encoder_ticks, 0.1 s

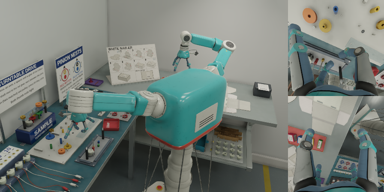R joints 72 97 -43 123 114 -101 -41, 340 -374 243, 1 1 -100, 0 100 1, 126, tips 0 -73 123, 72 0 123, 0 72 123, -72 0 123. L joints 102 101 -113 120 -82 67 42, 357 444 78, -1 -1 -100, 99 15 -1, 22, tips 0 17 111, 95 0 110, 0 -17 111, -96 0 109. Torso joints 364. Base. Camera -705 1066 925, 62 -64 -46, -70 -71 5
2867,3156,1563,3446,3351,904,1577,126,0,-73,123,72,0,123,0,72,123,-72,0,123,3206,3195,757,3418,1119,2806,2526,22,0,17,111,95,0,110,0,-17,111,-96,0,109,364,0,0,2048

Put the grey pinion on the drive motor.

2868,3156,1563,3445,3352,902,1577,126,0,-73,123,72,0,123,0,72,123,-72,0,123,3225,3100,725,3323,1154,2781,2619,21,0,17,112,97,0,109,0,-17,111,-96,0,109,363,0,0,2048
